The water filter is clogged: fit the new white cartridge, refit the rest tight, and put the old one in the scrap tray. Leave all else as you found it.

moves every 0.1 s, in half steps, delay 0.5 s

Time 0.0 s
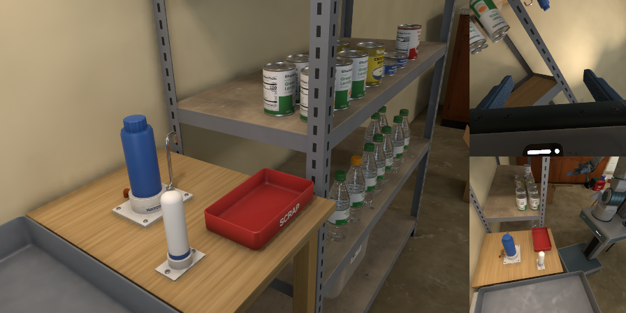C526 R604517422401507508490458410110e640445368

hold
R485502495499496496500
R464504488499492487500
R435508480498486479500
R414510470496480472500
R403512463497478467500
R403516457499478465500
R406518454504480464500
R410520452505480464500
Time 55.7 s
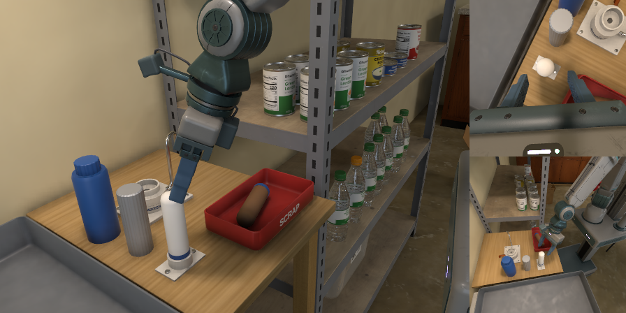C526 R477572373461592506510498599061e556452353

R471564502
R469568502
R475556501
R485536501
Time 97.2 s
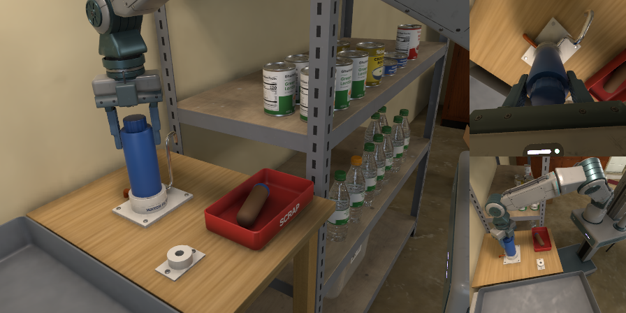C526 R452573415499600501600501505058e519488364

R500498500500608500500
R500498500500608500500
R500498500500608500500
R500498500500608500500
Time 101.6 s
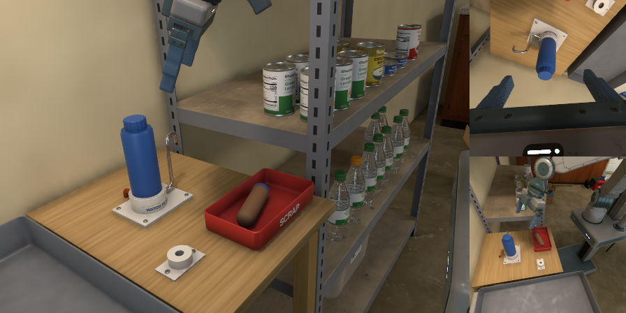C526 R475540407461591515485510402110e552458334

done
